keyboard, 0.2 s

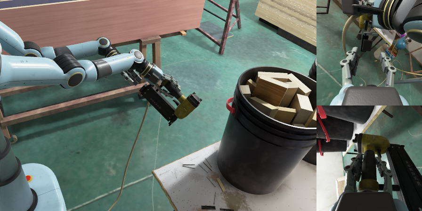R 148 750 942, 82 53 -19, -56 80 -20, 35. L -35 761 1009, 70 38 -60, -40 -49 -77, 59. Camera 1645, 7 66 75, 100 -10 0

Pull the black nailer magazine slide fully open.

R> x35 L> d14 f4 s7 i6 l3
